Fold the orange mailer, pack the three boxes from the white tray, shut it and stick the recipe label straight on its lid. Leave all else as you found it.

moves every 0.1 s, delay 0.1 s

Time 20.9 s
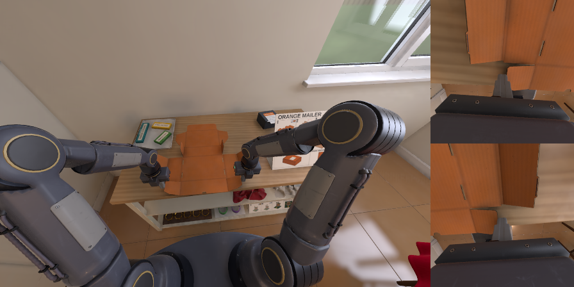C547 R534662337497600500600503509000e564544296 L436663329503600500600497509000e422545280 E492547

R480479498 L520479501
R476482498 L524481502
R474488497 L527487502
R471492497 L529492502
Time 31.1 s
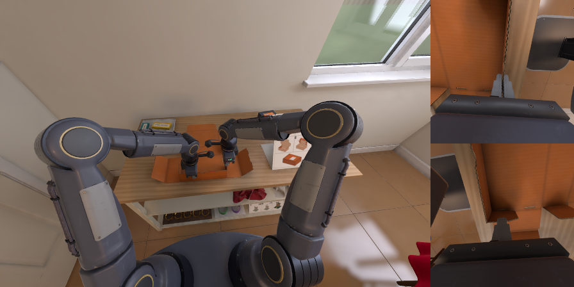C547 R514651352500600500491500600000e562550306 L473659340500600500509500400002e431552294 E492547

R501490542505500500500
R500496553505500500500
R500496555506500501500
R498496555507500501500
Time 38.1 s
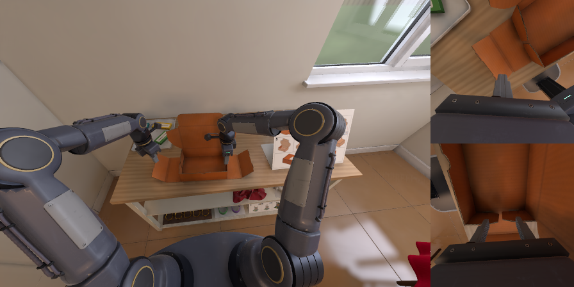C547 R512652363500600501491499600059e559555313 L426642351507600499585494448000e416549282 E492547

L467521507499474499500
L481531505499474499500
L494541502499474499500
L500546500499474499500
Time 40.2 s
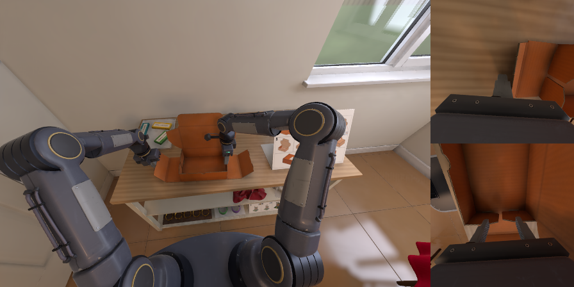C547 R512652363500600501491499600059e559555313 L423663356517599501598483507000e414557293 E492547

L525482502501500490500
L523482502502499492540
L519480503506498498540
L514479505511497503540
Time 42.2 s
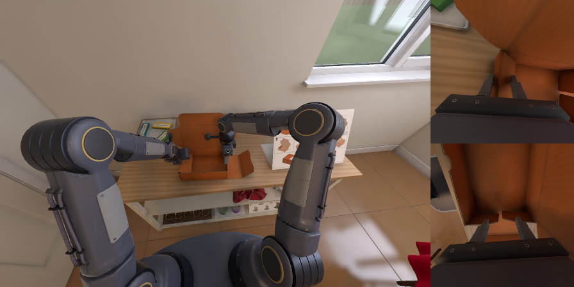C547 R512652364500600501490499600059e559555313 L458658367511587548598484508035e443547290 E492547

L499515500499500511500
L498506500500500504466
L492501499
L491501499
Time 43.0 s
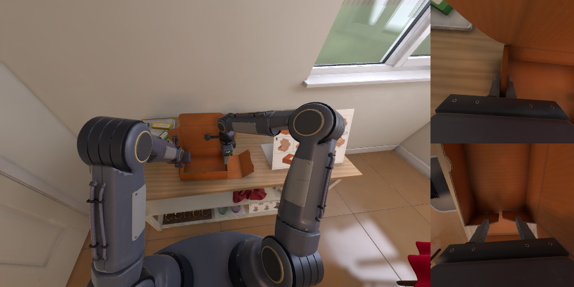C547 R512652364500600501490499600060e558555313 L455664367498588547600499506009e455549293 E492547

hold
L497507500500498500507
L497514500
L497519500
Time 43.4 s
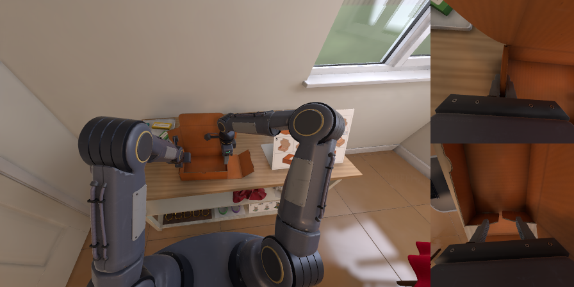C547 R512652364500600501490499600060e558555313 L455664367498588547600500506008e456549293 E492547

L497523500
L497522499499498500507
hold
L497514500500499501507
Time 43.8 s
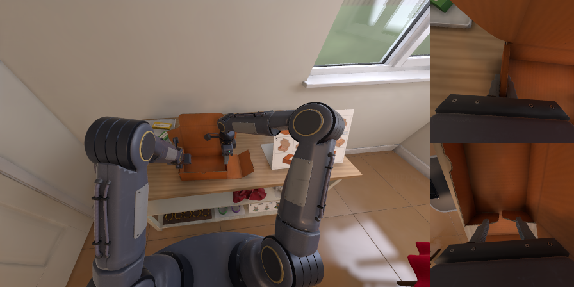C547 R512652364500600501490499600059e558555314 L455667367497588547600499507010e456551295 E492547

hold
hold
hold
L497509501501500500490
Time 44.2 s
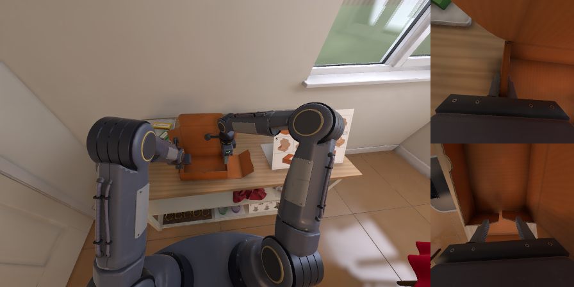C547 R512652364500600501490499600059e558555314 L454667367497589546600500507010e456551295 E492547

R501507498 L497507501
R503498496499501500500 L497506501
R508488494499505500460
R520482495499515500460 L497506501501499501500
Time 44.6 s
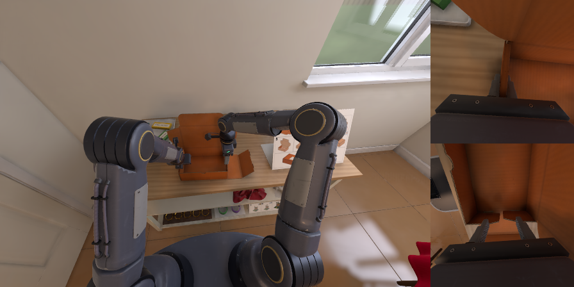C547 R513651362500600500492500600060e559555312 L454667366498589546600499506009e455551294 E492547

R532482497499524501460
R538486497499528501460
R539488497498530501460
R539492500498530501472
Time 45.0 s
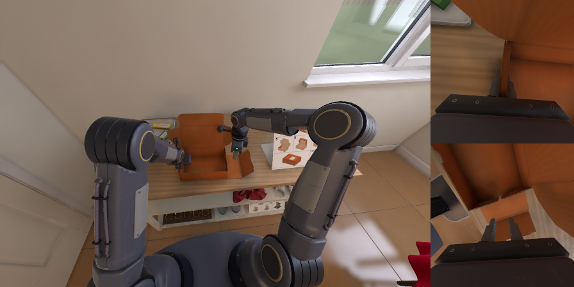C547 R527644361498600499527502596021e564550305 L454667366497589546600500506009e456551295 E492547

R540498503498530501500
R540503506499530501500
R538507507499530502500
R533513507498529502500
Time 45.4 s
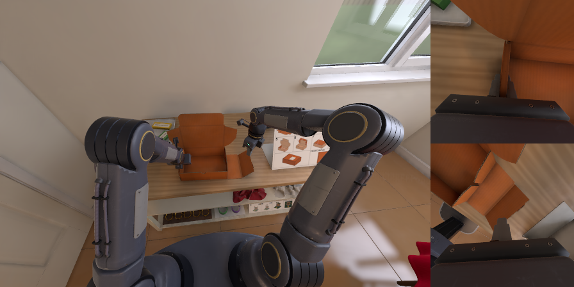C547 R544644363495600498567505574000e570548300 L454667366497589546600500506009e456551295 E492547

R525520505498529501500
R514529503498529501500
R504536501499530501500
R499539499499529501500
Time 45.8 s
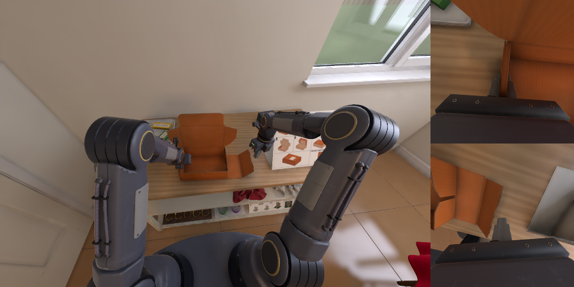C547 R553654365491600498592509538000e572551303 L454667366497589546600500506009e455551295 E492547

R497536499499527501500
R498523499499517500500
R498508499500507500500
R499500500
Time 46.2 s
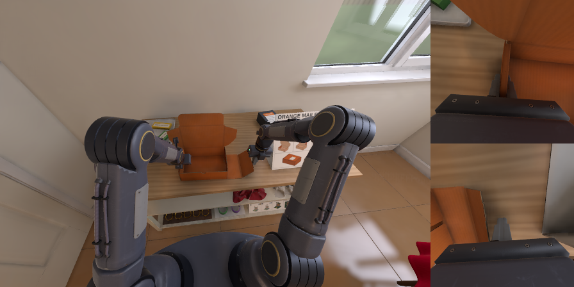C547 R553667365490599499599510507000e570555309 L454667366497589546600500506009e456551294 E492547

hold
hold
hold
R492497497500500500500
R485494495500501501500
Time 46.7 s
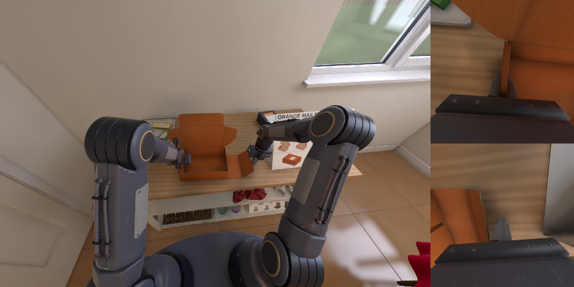C547 R552667365490599499599510507000e570555309 L454667366497589546600500506009e456551295 E492547

R479487496500501504500
R477482497499501508500
R474480498499500511500
R473481498500500511525
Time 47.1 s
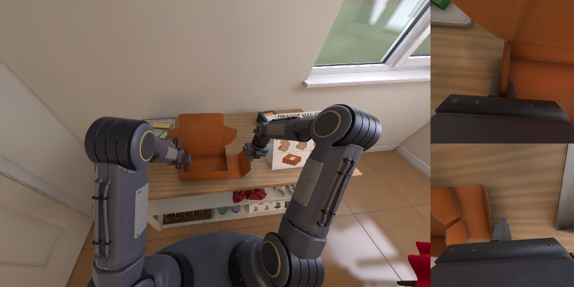C547 R544661364482598499598518505000e569553307 L454667366497589546600500506009e456551295 E492547

R474483498500500510500
R477483498501500508540
R484480501506502503540
R489480503511503497539
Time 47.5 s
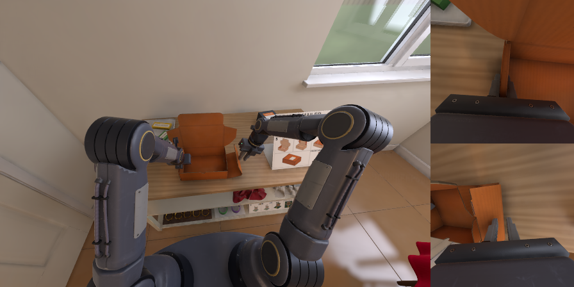C547 R534654363469595500595531505026e571552304 L454667366497589546600500507009e455551294 E492547

R484485505514504498500 L498506500
R477492506515504502500
R473498506514505507500
R472501505512505511494
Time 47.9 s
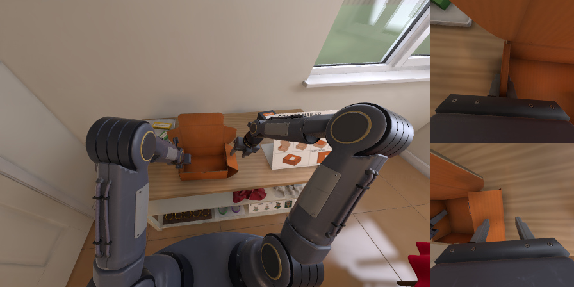C547 R526649366470593522595530506058e569546297 L454667367497589546600500507009e456551295 E492547

R473503505511505513500
R474503505510504513488
R474504505509504510500
R474506505508504506500
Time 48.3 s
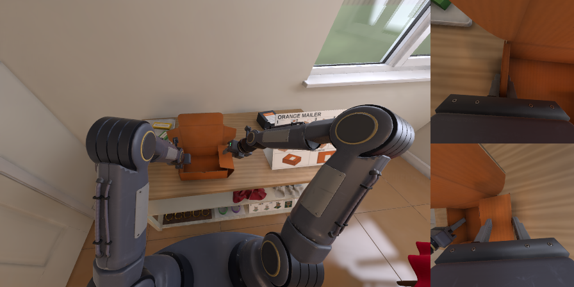C547 R515649368456581538589546505046e572548298 L454667367497589546600500508009e456551295 E492547

R479514503505502497500
R489522504501501489496
R496527505500500484500
R499531504499500482500
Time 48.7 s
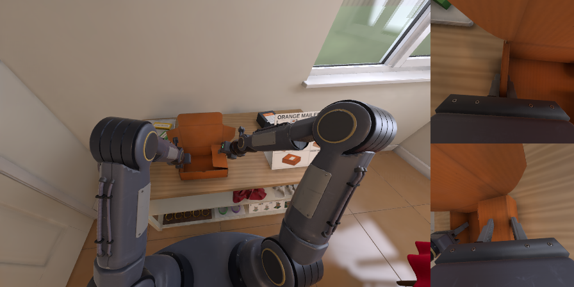C547 R509648370464581546592538505038e562545299 L454667368496589546600500509009e457552297 E492547

R500537505499499482500
R500493505501500501497 L500502502500500500500
hold
R499490498
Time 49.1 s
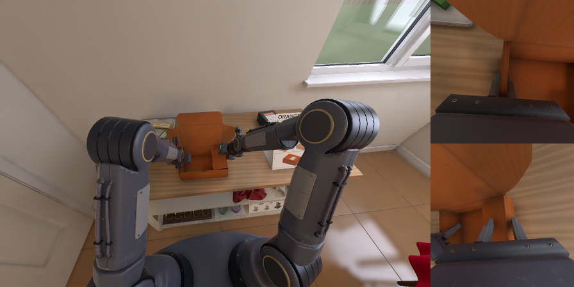C547 R509649370469583547594533505039e553543297 L454667367497589546600500508009e457551294 E492547

hold
hold
hold
hold
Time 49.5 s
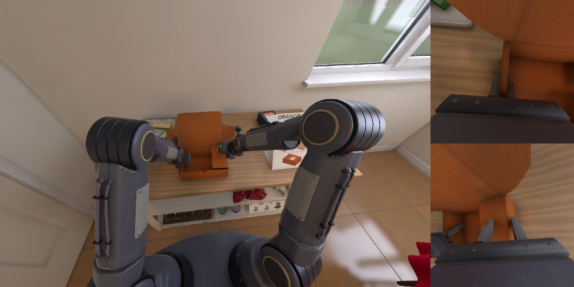C547 R510649369469583547594533505039e553542296 L454667367497589546600500508009e456551294 E492547

R499500498500500500506
R498502499500499500500
R497504499
R497505500499499500500
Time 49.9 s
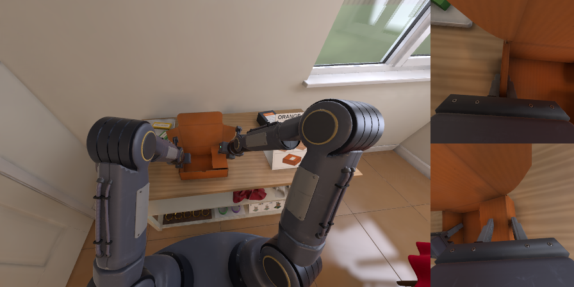C547 R509650370469583547594533506043e553543296 L454667367496589546600500508009e456551295 E492547

R498505501499499500500
R498506501499498500500
R497507501
R497507501500499500496
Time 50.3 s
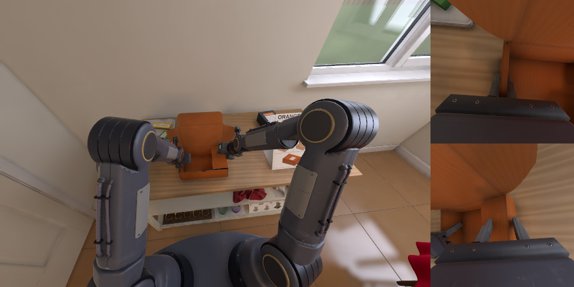C547 R509651370468583545594533507045e554544298 L454667367496589545600500508009e456551295 E492547

R496508501500499498500 L499502499500500500500
R496508501500499497500
R496508501500500497500
R496508501500500497497
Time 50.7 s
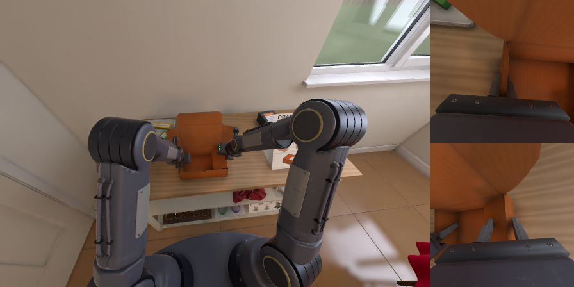C547 R508654371471584545595529508042e551544300 L453667367496589545600500509009e457551295 E492547

R496508501500499496500
R495509501500499496500
R496509500500500495500
R497508500500500494500
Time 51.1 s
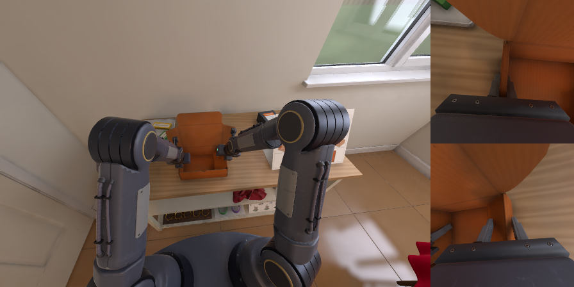C547 R508656372477586546597523508040e544545300 L453667367496589545600500509009e457551295 E492547

R497508500500499494500
R497509501500499494500
R498509501500500495495
R499508500501500496500
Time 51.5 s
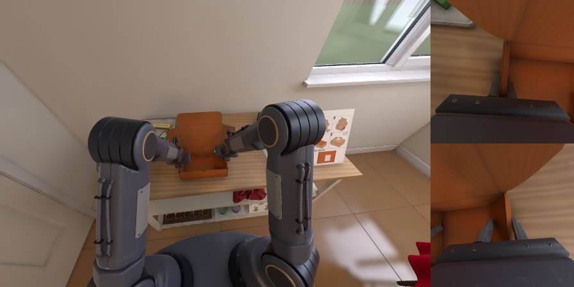C547 R508659372485588546599513508040e534545300 L453667367496589545600500509009e457551295 E492547

R499508500501500496500
R498507500500500496500
R498507501500500496500
R499507501500500497500
